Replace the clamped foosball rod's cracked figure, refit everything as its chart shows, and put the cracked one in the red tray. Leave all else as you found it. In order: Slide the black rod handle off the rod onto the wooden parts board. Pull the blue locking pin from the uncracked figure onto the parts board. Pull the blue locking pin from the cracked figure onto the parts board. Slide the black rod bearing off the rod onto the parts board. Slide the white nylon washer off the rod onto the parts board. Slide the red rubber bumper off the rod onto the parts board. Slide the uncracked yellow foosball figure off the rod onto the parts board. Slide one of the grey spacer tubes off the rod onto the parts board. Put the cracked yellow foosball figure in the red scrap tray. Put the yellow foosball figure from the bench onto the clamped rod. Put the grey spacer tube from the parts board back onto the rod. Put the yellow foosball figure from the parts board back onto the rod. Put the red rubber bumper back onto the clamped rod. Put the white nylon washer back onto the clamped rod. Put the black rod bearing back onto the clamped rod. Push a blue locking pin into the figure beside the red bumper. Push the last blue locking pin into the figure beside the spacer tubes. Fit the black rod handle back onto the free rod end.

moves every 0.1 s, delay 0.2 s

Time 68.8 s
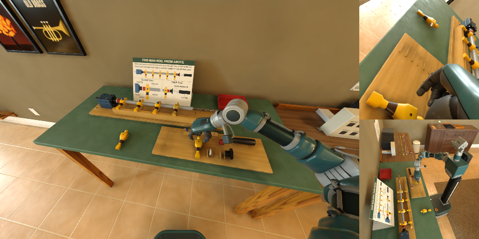C545 R522613334502600508404500527026t515518624i515576626m507543572r490540564l478540556e607578275 E500544

R493495524499518501500m500500501l501499502
R493495524500518500500
R494495523500519500500
R494495523500519501500
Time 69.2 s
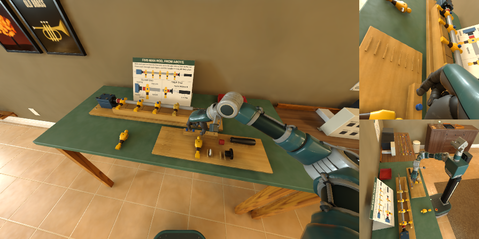C545 R520610345503600506414499552027t515518624i515576626m506544574r490540566l479539559e603578281 E500544

R493495524500518501500
R493495524500518500500e487498514
R493495523500518500500e486497514
R494495523500518501500
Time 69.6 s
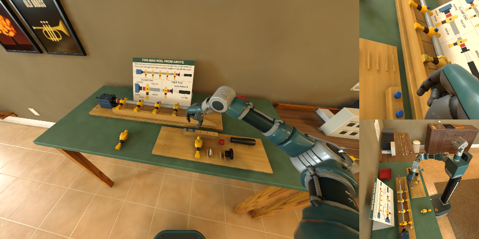C545 R518608356503600504432499573027t515518624i515576626m506543574r490540566l479539559e597579287 E500544

R494494524500518501500
R494495524500518500500
R493495523500518500500
R493495523500519501500
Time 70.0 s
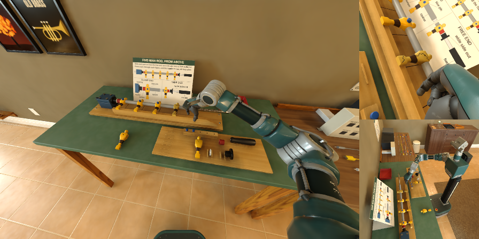C545 R516606367503600503455499589027t515518624i515576626m506543574r490540566l479539559e590577294 E500544

R494495523500519501500
R494495524500518500500
R494495524500518500500
R493495523500518501500
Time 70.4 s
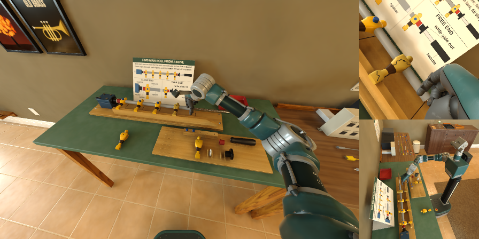C545 R514604378502600501482499598027t515518624i515576626m506543574r490540566l479539559e580576300 E500544

R494495523500518501500
R495499520500515500500
R496505515500512500500
R497512508500508500500e489501503
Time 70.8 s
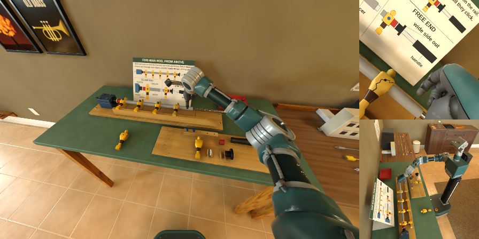C545 R512602388501600500509500600027t515518624i515576626m506543574r490540566l479539559e568573306 E500544

R498515503
R498510500501501500500
hold
hold
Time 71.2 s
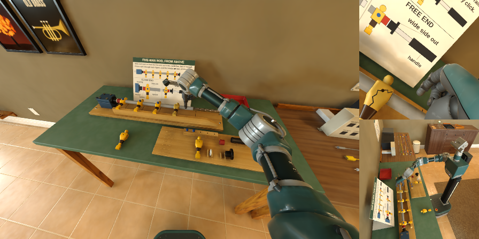C545 R511606392501600500518500598027t515518624i515576626m506543574r490540566l479539559e563573308 E500544

hold
R500507498t500505500i500494500
R500513498
R500514499i500494500
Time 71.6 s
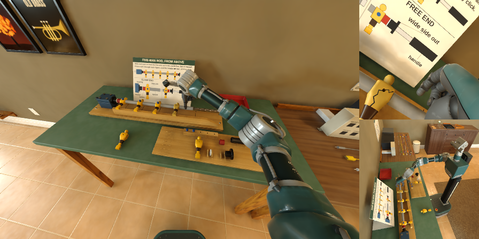C545 R511607392501600500518500598026t515518624i515576626m506543574r490540566l479539559e563574308 E500544

R499511499t500504500i500494500
R498507498i500494500
Rt500504500i500493499
R499500498t500504500i500493499
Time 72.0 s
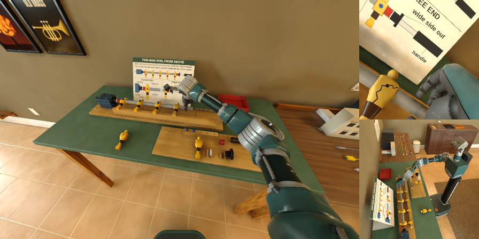C545 R511613392501600500518500598017t515524624i515568626m506543574r490540566l479539559e563577307 E500544

Rt500504500i500494500
Rt500504500i499500500
R501500498t500504500i500501500
R510500496t500501500i501496499
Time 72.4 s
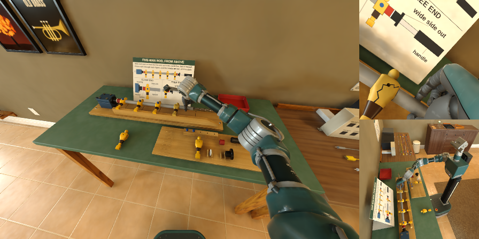C545 R511613392501600500518500598010t515528624i515563626m506543574r490540566l479539559e563577307 E500544

R523499494t501506498i502488497m500500499r500500499
R536499492t501512496i503482495m500500497r500500497l500500498
R546500490t501516495i503480493l501500497e535501485
R550500489t501516495m500500497r500500497e538498482
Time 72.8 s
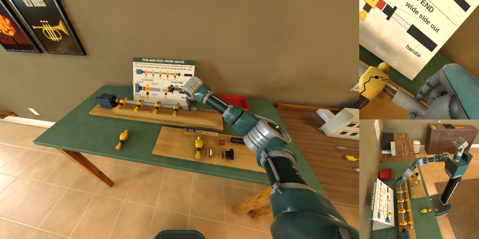C545 R518613391501600500518500598008t515529624i516562626m506543574r490540566l479539559e568577305 E500544

R551499488m500500497r500500497l501501497
R551499489m500500497r500500497
R551500489m500500497r500500497l500500498
R551500489m500500497r500500497l500500498
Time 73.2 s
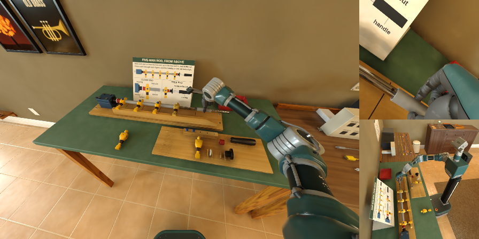C545 R540613387501600500518499598007t515530624i516562626m506544570r491540562l479540555e584577297 E500544

R551499489
R551499489m500500497r499501498l500501498
R551499489e522494478
R551500489e520493479
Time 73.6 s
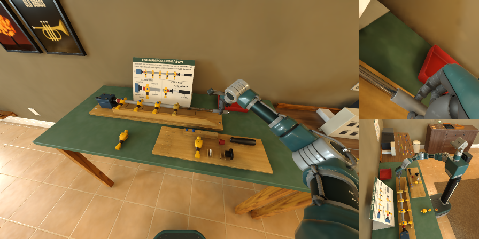C545 R563613383501600500518500598007t515530624i516561626m506544566r491540559l479540553e597577287 E500544

R548499488m500501498r500501499l500501499
R535499484
R519497478
R498495469r500501499
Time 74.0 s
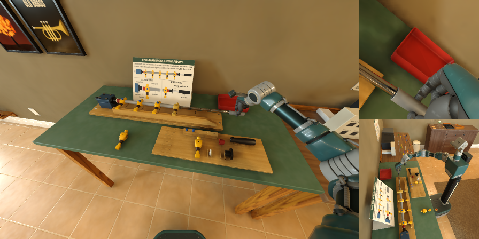C545 R585612378501600500518500598008t515530624i515561626m506545564r490541557l479541552e607574276 E500544

R481494463
R465495467
R455497476
R448499488
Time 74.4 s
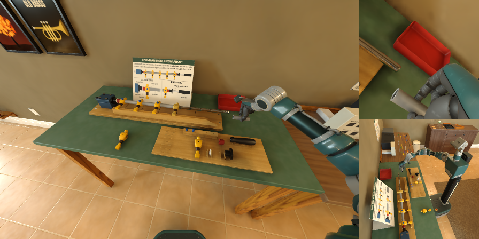C545 R582610365501600501518499598008t515530624i515561626m506545563r490542556l478541551e613572266 E500544

R445500495e483508526
R445500498e480508529
R446499498e477509530
R446500497
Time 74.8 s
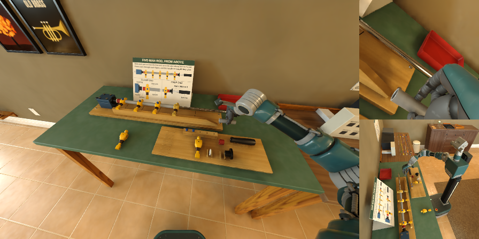C545 R560610361501600500518500598008t515530624i515561626m506545563r490542556l478541551e610574271 E500544

R446499498
R446500498499499500500
R446499498
R446499498e466504526
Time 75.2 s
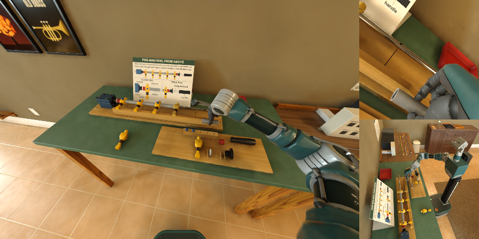C545 R537610360501600500518500598008t515530624i515561626m506545563r490542556l478541551e599578285 E500544

R447500498e465503524
R447500498e463504522
R447500498e461505520
R447501498e460503518
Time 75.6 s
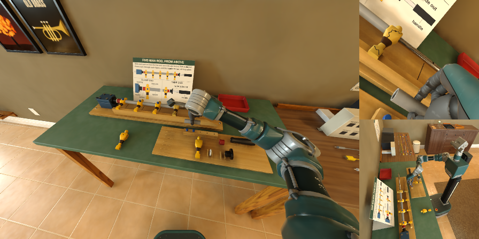C545 R515610360501600499518500598008t515530624i515561626m506545563r490542556l478541551e583580297 E500544

R450504498e462503514
R461514498e472507507
R475524498
R489528498
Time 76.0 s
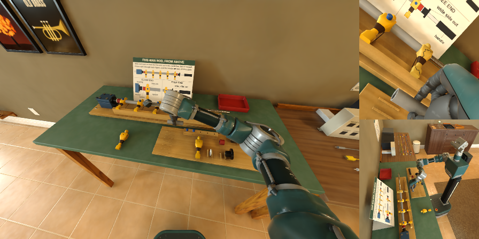C545 R493611360501600499518500598008t515530624i515561626m506545563r490542556l478541551e565581305 E500544

R496526498
R499520499
R499513499
R499506499
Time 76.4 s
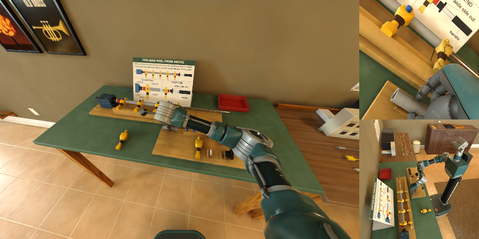C545 R489623359501600499518500598008t515530624i515561626m506545563r490542556l478541551e560587305 E500544

hold
hold
R499501499500501501500t501508498i501491497
R500501499501501502500t499500500i500499500
Rt500499500i500501500
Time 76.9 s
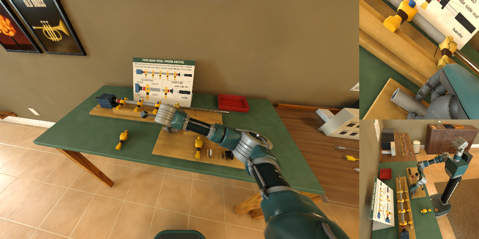C545 R489625359501600500518500598008t515530624i515561626m506545563r490542556l478541551e560588304 E500544

Rt500499500i500501500
Rt500498500i500502500
R498498499t500498500i500502500
R498488498500499499500t500492500i500510499m500498503r500499503l500500502
